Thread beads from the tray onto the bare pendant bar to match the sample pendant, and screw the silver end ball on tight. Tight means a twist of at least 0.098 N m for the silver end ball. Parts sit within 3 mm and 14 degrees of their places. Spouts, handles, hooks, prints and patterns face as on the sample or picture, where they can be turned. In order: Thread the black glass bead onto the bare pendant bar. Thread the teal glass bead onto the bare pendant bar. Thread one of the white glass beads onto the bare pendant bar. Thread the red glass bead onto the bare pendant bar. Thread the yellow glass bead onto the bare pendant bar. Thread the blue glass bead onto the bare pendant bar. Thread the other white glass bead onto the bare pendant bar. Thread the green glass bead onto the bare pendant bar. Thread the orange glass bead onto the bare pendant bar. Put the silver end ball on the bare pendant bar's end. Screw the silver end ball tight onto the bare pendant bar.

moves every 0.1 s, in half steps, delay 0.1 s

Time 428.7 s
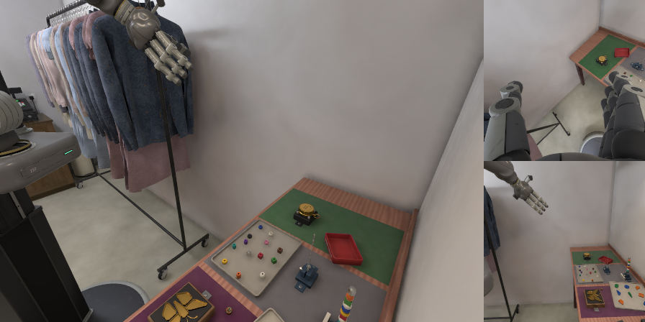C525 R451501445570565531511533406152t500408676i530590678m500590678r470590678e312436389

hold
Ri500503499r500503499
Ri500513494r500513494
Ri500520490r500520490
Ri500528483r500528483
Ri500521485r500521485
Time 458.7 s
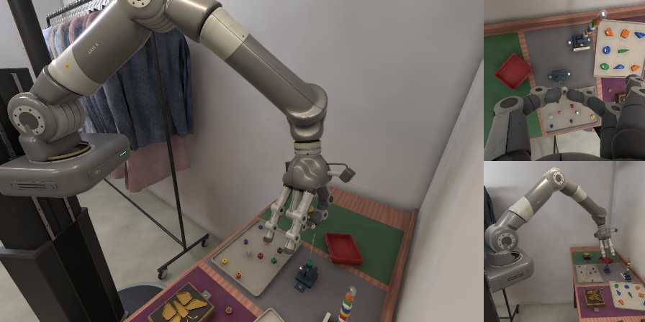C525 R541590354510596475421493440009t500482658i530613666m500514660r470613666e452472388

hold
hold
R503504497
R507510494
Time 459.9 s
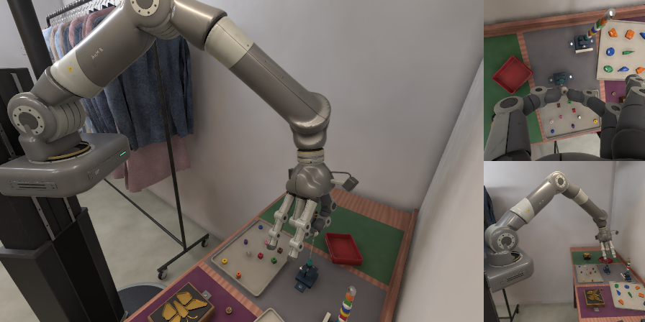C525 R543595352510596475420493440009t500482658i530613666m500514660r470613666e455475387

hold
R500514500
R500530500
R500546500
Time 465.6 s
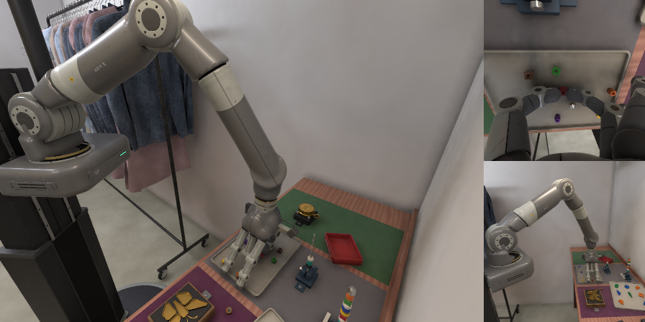C525 R512633369495600495431493428008t500482658i530617663m500513660r470617664e459483379

Ri500497502
R500494500r500498502
R500482500r500496503
R503470497
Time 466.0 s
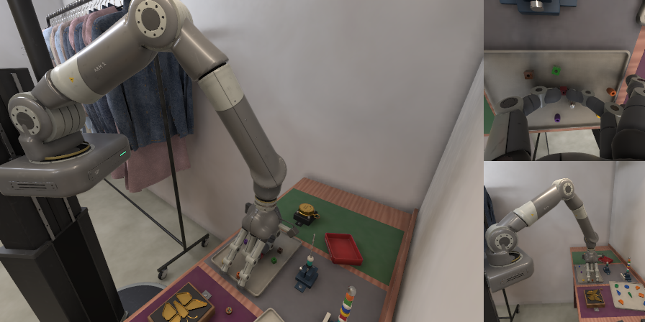C525 R512632369495600495431493428007t500483658i530614665m500513660r470618663e458481379

R509460496i500499501r500499500
R522448488r500499500
R540432479500498500500
R553424472
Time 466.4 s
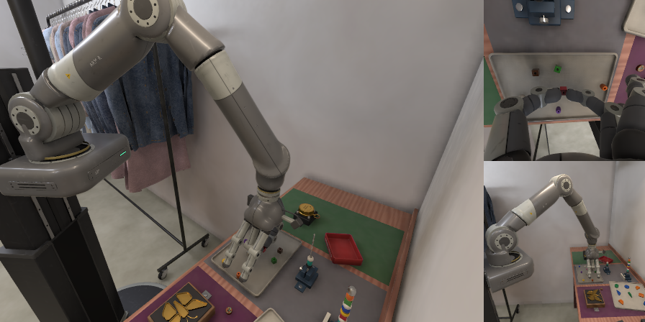C525 R516621367495600495431493428007t500483658i530613666m500513660r470614665e455476379

R558422468500496500500
R560426468e497500480
R562426467500498500500
R564428467500498500500
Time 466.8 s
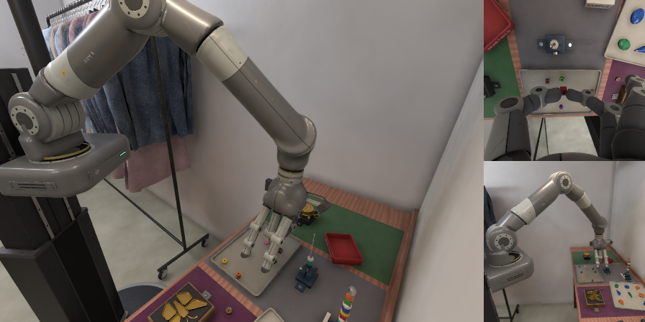C525 R529604360496600494433493426007t500483658i530613666m500513660r470614665e454476375

R560434470500496500500
R549450475
R536468480
R522484488
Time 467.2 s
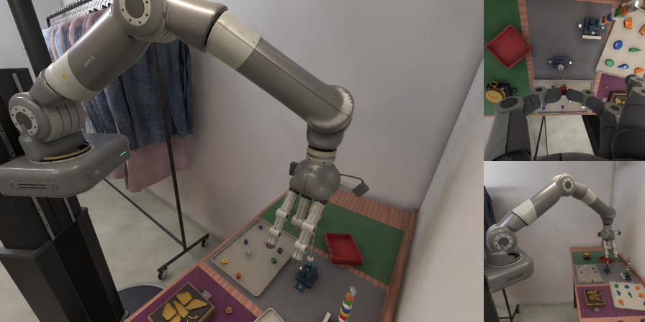C525 R540591354496600494435493425007t500483658i530613666m500513660r470614665e456479374

hold
hold
hold
hold
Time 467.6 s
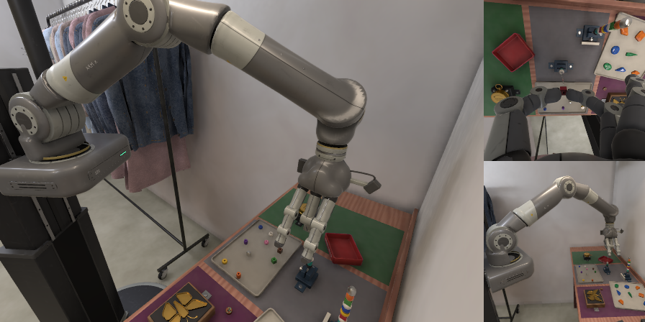C525 R543589352496600494435493425007t500483658i530613666m500513660r470614665e457481373

R500506500
R499512498
R499514498
R499512498
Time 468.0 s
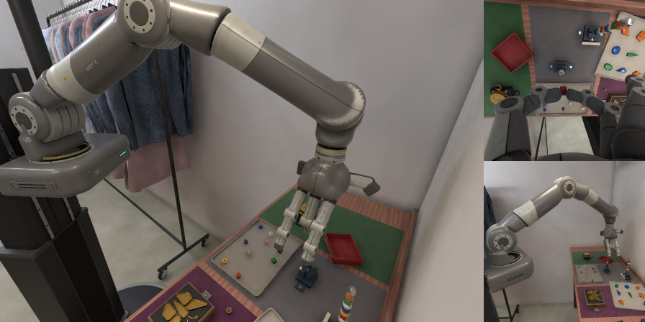C525 R543591352496600494435493425007t500483658i530613666m500513660r470614665e457482373

R500510500
R500510500
R500510500
R500508500
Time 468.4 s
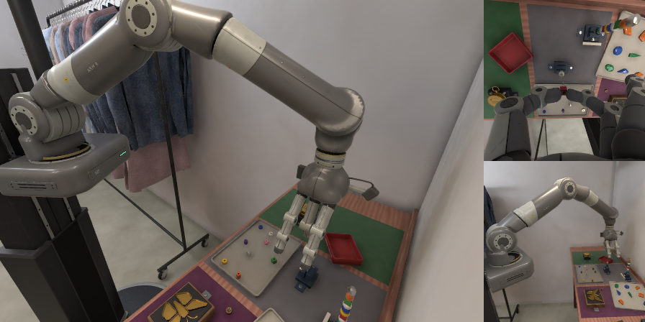C525 R543594352496600494435493425007t500483658i530613666m500513660r470614665e458483373

R500504500
hold
hold
R500510500
